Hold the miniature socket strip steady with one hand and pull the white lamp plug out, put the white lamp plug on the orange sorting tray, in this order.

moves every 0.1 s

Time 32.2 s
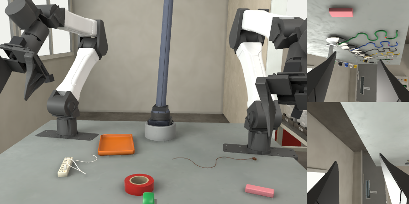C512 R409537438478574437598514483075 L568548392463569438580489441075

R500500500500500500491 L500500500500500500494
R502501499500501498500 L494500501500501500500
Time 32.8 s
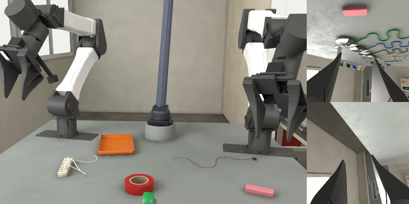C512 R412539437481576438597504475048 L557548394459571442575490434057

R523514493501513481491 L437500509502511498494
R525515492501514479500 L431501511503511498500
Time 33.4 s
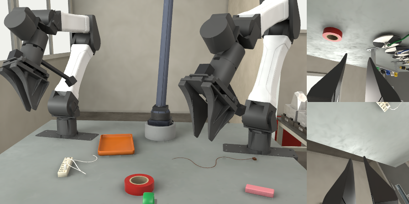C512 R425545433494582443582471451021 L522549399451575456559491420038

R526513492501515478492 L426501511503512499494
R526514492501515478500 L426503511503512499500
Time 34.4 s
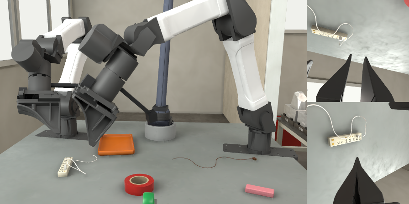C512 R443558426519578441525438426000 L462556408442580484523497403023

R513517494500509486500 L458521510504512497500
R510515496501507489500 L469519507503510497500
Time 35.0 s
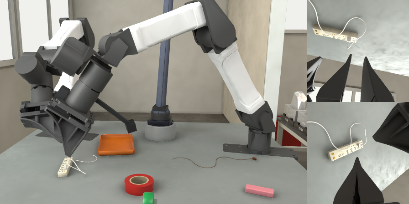C512 R445562424523576439510436424000 L451561409442581492513500401023

hold
R504507503501500498500 L497506505
R505512505502501498500 L496509507500503499500
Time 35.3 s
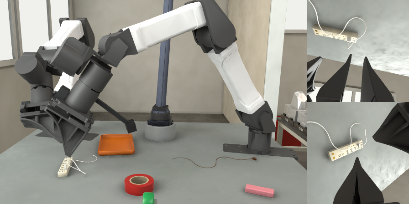C512 R445563424523576439509436424000 L451561410442581492513500401023

R506518507503501498500 L496511509
R505520506504500498500 L496512510
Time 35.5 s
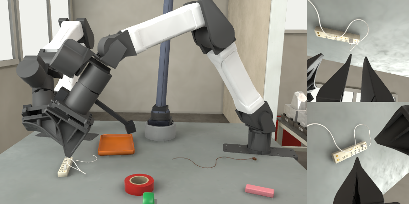C512 R446565426524576440508437423000 L451562411442581493512500401023

R504522504 L496516509
R504522503503501499500 L498519509
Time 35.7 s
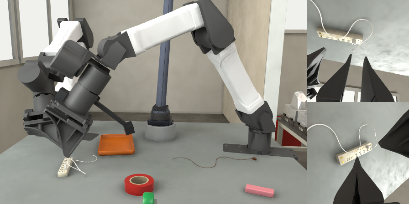C512 R447568426524577442508438422000 L450563412442581493511499401023

R504519502 L498520508
R503515500 L498520507500500499500
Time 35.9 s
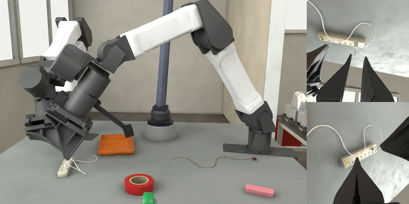C512 R448572426525578442507439421000 L449565413442581493510499401023

R502512499 L497520506
R501510500501500500500 L497519505500500499500
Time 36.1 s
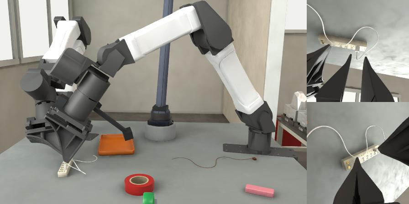C512 R448573426525578442507439421000 L449567414441581493510499401023

R499513506504501501500 L498518503
R497517512507501503500 L499516502
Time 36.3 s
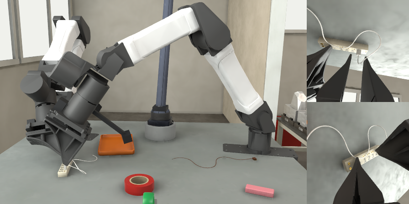C512 R448574426525578443507440421000 L448569415441581493510499400023

R494525520511502505500 L500513502
R491533529516503506500 L500511502
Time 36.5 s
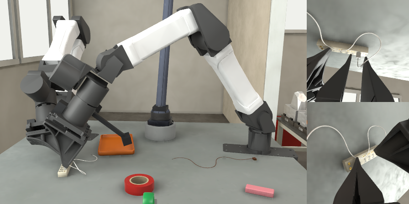C512 R448575426524579443508440420000 L448570415441581493510499400023

R489540539520503508500
R487546547524504509500
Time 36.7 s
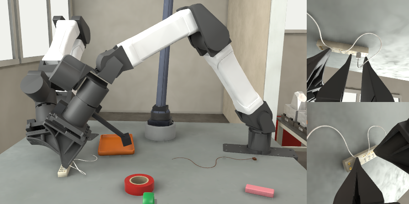C512 R447576426523579444508441420000 L448570415441581493510499400023

R486547549525504510500
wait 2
L498509500500499499497
L496508499500499499496
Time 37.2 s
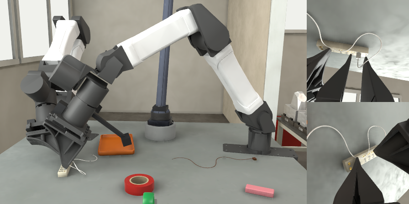C512 R447576426523579444508441420000 L448571415441581493510499400020

L495507499500499500500
L493503499500499501497
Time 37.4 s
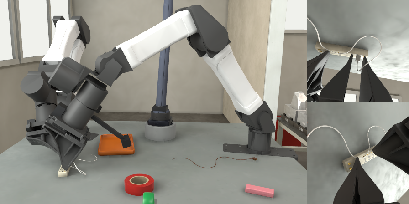C512 R447576426523579444508441420000 L448572414442581493510499401019

hold
L494502499499499501497
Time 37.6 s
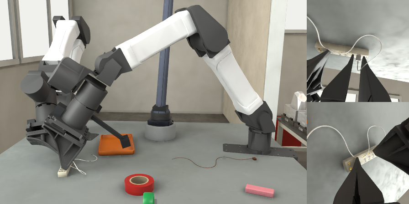C512 R447576426523579444508441420000 L447572415441581493510499401016

hold
L496502499499499500497
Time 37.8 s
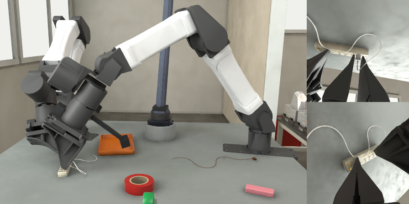C512 R447576426523579444508441420000 L447572414441581493510499401013

L496503499500499500500
L496503500500499500497
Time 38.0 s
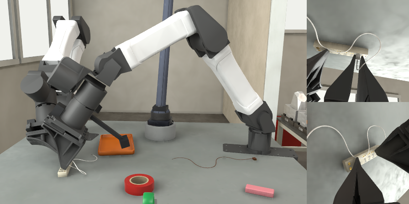C512 R447576426523579444508441420000 L447572414441581492511498401010

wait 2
L497501500
L497495499500500502500
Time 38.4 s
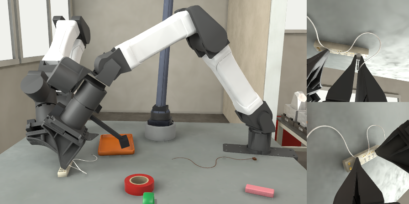C512 R447576426523579444508441420000 L446572414441581492511498401007

L495489498499500503496
L492482498499500505500
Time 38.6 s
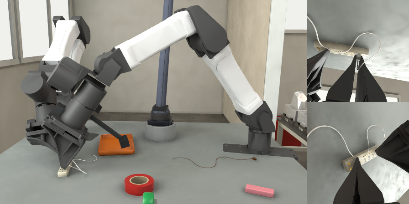C512 R447576426523579444508441420000 L446571414441580492511498401007

L489475497498500507500
L486469497497501509508
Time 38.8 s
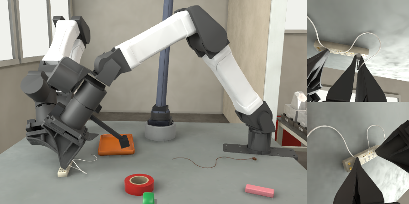C512 R447576426523579444508441420000 L446571414441580492511498401007

L483463495497500511500
L481458495496500513500
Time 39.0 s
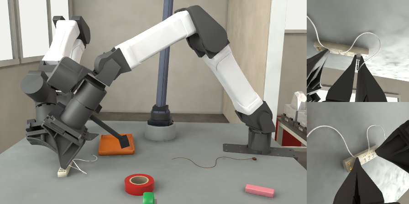C512 R447576426523579444508441420000 L446571414441580492511498401007

L478453495496501514500
L477449494496501515500
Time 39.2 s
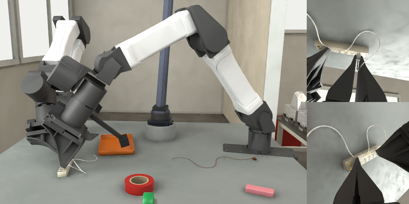C512 R447576426523579444508441420000 L446570414440580492511498401007

L476448494495501516500
L476452495
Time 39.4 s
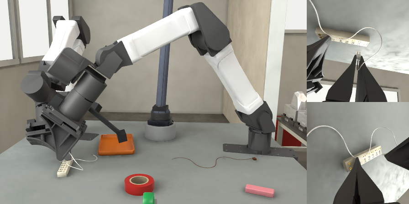C512 R447576426523579444508441420000 L444564413436576491511497401007

hold
hold
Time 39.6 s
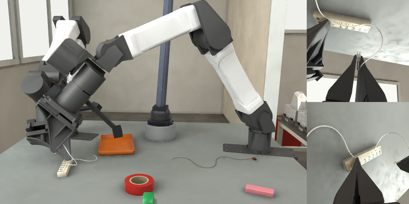C512 R447576426523579444508441420000 L442560412433573490511496401007

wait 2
R490535537518503507500
R493525524512502505500
R496514514507501503500
R498505505503500501500
R497497505502500501500
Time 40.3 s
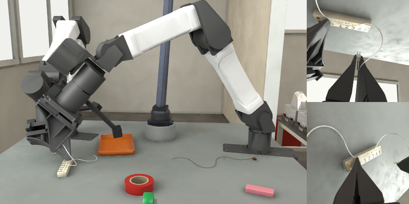C512 R447574426524578442507439421000 L442560412433573490511496401007

R494490508503501503500
R486480513506502506500 L499483502500502500500
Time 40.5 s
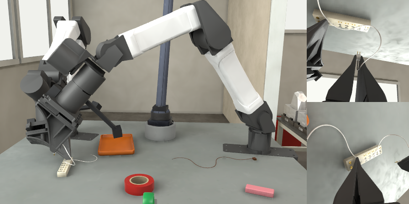C512 R447574427523579444507441420000 L442560412433573490511496401007

R478470516507504509500 L505480506500504496500
R467463521508506513500 L513480518500505493500
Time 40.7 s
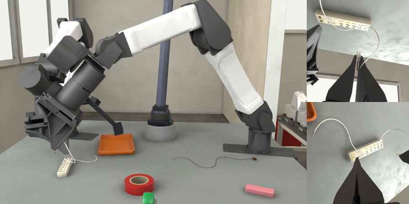C512 R444570430519583447508445417000 L442558413434575491510496401007

R459463530511507516500 L522486531500506492500
R453467537513508517500 L529493545500506491500
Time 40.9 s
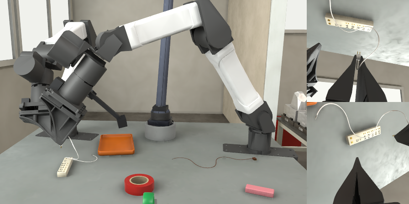C512 R437564434509587451509451414000 L446557417438578493507496400007

R450471541514508517500 L533496553500506491500
R448475543513507516500 L536502557500505491500
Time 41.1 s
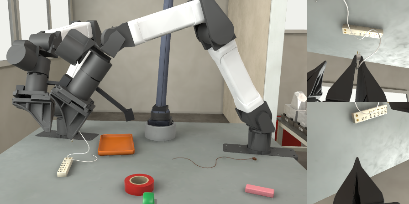C512 R429559441498591459509459409000 L450556426442581496502496400007

R449478542512506514500 L536507558501504491500
R453482538509504510500 L536512557501503491500
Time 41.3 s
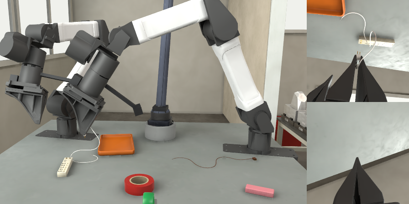C512 R420556448488593466508467406000 L456557436446584498499497400007

R459486534506502508500 L535515557501502491500
R468490527504501505500 L532517555500502492500
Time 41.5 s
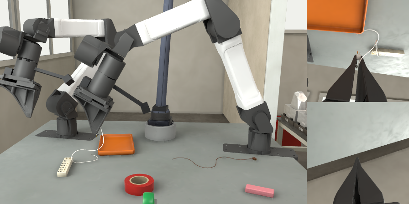C512 R412553454482594470508471405000 L461560446450587499497498400007

R479493519 L528517550500502493500
R488495511 L522516541500502494500
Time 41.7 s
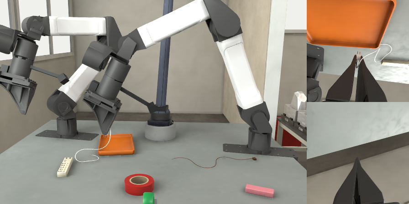C512 R408552458480594472508473404000 L466564455455589500496498400007

L516514532500502496500
L510510524500501497500
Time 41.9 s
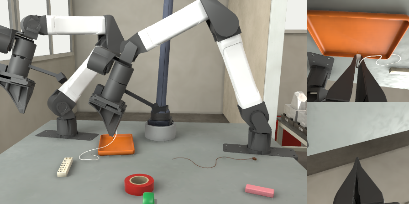C512 R407552459480594472508473404000 L469567461458591501494498400007

L507507516500501498500
L504505509
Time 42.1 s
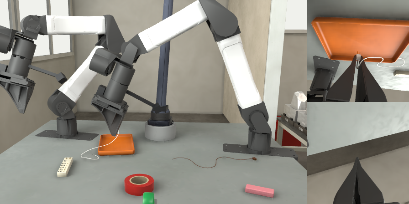C512 R407552459480594472508474404000 L470568464459591502493499400007

L504505504
hold
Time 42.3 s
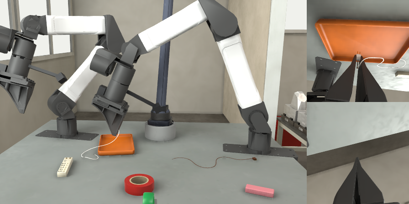C512 R407552459480594472508474404000 L470568465459591502493499400007

hold
hold
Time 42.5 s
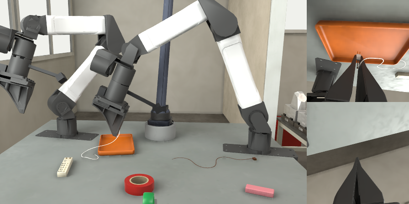C512 R407552459480594472508474404000 L470568465459591502493499400007

L502508501
L502513501
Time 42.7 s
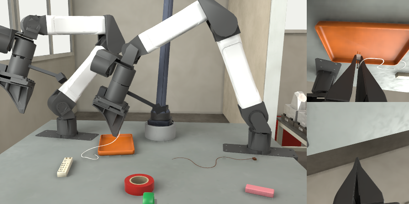C512 R407552459480594472508474404000 L470569465459591502493499400007

L502517500500499498500
L502518500
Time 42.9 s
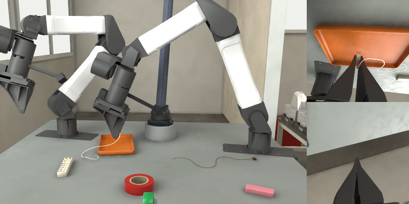C512 R407552459480594472508474404000 L470571465460591502493499400007

L502517500
L503514500
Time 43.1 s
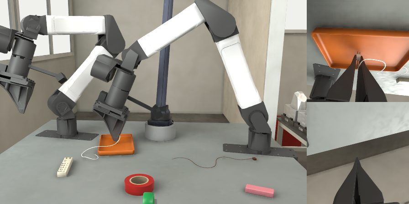C512 R407552459480594472508474404000 L470572465460592502493499400007

L502511500499500498508
L502510500499499498523
